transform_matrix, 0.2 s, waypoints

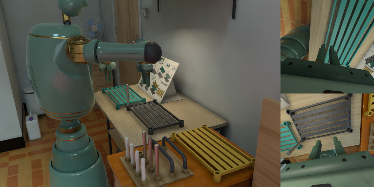R 425 -160 239, 6 0 -100, -8 -100 0, 38. L 356 281 155, 1 -1 -100, 100 -8 1, 14. Base. Camera -236 -1413 714, 41 84 -35, 89 -46 -5
right matrix: 0.995 -0.077 0.057 0.425 -0.077 -0.997 -0.001 -0.160 0.057 -0.004 -0.998 0.239; gripper: 0.038
left matrix: 0.081 0.997 0.008 0.356 0.997 -0.081 -0.007 0.281 -0.007 0.008 -1.000 0.155; gripper: 0.014
base: 0.000 0.000 0.000

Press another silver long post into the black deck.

right matrix: 0.995 -0.077 0.068 0.418 -0.077 -0.997 -0.014 -0.215 0.069 0.009 -0.998 0.240
left matrix: 0.081 0.997 0.008 0.356 0.997 -0.081 -0.006 0.281 -0.006 0.008 -1.000 0.155
